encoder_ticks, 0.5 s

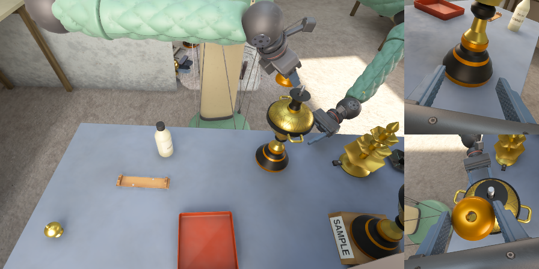R joints 90 41 -89 115 -67 60 -38, 650 27 408, -18 58 -79, 96 28 -1, 60. L joints 46 65 -84 111 -18 20 -111, 633 198 93, 29 -91 -31, -95 -31 0, 73. Torso joints 789. Base. Camera 1137 -275 792, -62 7 -78, 12 99 0
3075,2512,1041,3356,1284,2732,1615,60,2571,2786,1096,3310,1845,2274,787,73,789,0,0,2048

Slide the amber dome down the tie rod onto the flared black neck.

3075,2506,1042,3356,1268,2723,1639,50,2572,2786,1096,3310,1845,2275,787,73,790,0,0,2048
